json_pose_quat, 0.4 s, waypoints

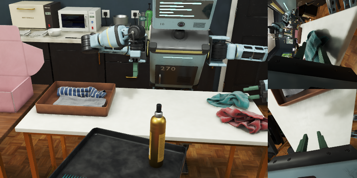R 452 -225 973, 18 0 -98, -98 0 -18, 30. L 355 372 847, -13 -95 -27, 4 27 -96, 39. Base. Camera 1700 -99 1477, -90 -10 -43, -11 99 1
{"right": {"position": [0.452, -0.225, 0.973], "rotation": [0.064, -0.704, 0.704, -0.062], "gripper": 0.030}, "left": {"position": [0.355, 0.372, 0.847], "rotation": [0.042, -0.055, -0.797, 0.601], "gripper": 0.039}, "base": [0.000, 0.000, 0.000]}

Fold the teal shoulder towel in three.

{"left": {"position": [0.391, 0.359, 0.846], "rotation": [0.039, -0.053, -0.789, 0.611]}}
